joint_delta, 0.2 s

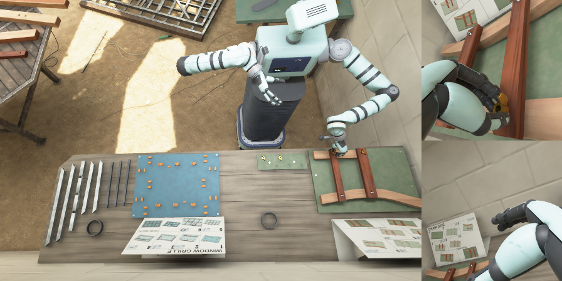R joints 75 90 -16 138 -114 66 -70, 376 -118 1336, 23 91 -34, 97 -25 -1, 81, tips 13 -10 103, 18 89 104, 3 90 105. L joints 67 60 -67 114 82 -118 146, 507 240 935, 2 1 -100, -77 -63 -2, 8, tips 12 -27 104, 21 -48 105, 5 -48 105. Torso joints 263. Base. Camera 879 -361 2136, -36 -4 -93, 1 100 -5

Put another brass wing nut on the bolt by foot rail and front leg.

R501500500500500501500500t500500500 L427578558542353783100492t501493498i499504499m500502499 B500500500
